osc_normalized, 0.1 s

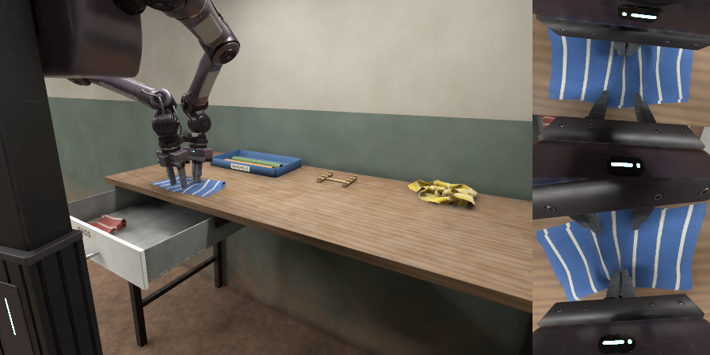R 488 -13 865, -14 4 -99, 26 96 0, 2. L 406 9 875, 15 -4 -99, -26 -97 0, 44. Base. Camera -479 -616 1202, 91 31 -28, 32 -95 0

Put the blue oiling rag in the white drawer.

[0.000, 0.000, 0.000, 0.000, 0.000, 0.000, 1.00, 0.000, 0.000, 0.000, 0.000, 0.000, 0.000, 0.19, 0.000, 0.000, 0.000]
